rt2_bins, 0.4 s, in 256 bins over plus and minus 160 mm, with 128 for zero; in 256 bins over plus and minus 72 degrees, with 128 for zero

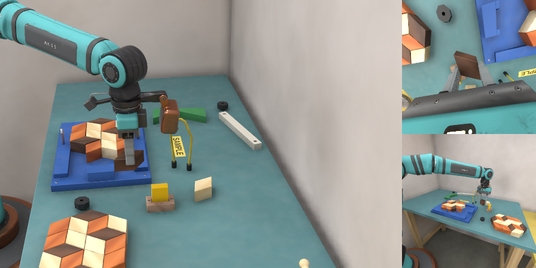R 440 -593 117, 0 0 -100, 28 96 0, 41. Base. Camera 111 -1746 757, 37 82 -44, 91 -41 0

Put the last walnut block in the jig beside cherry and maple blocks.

0 107 203 119 128 128 97 187 128 128 128
